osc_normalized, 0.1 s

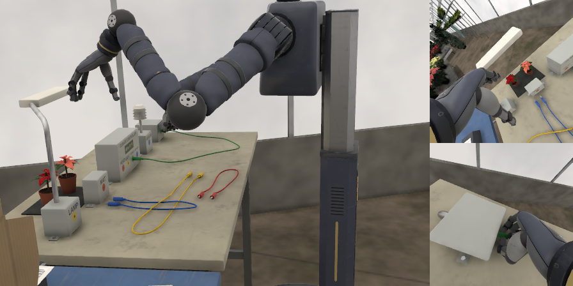R 667 -423 26, 31 16 -94, 10 -99 -14, 0, tips 14 37 104, 19 57 107, 6 43 67, -10 40 59, -21 39 53. L 525 352 339, 0 0 -100, -100 0 0, 96, tips 15 12 123, 21 -106 124, 4 -106 125, -13 -107 122, -28 -104 102. Base. Camera -198 1575 571, 29 -92 -27, -96 -29 -4

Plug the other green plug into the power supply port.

[0.006, -0.001, 0.003, 0.000, 0.000, 0.000, 1.00, 0.000, 0.000, 0.000, 0.000, 0.000, 0.000, 0.000, 0.000, 0.000, 0.000, 0.000, 0.000, 0.000, 0.000, 0.000, 0.000, 0.000, 0.000, 0.000, 0.000, 0.000, -1.00, 0.000, 0.000, 0.000, 0.000, 0.000, 0.000, 0.000, 0.000, 0.000, 0.000, 0.000, 0.000, 0.000, 0.000, 0.000, 0.000, 0.000, 0.000]
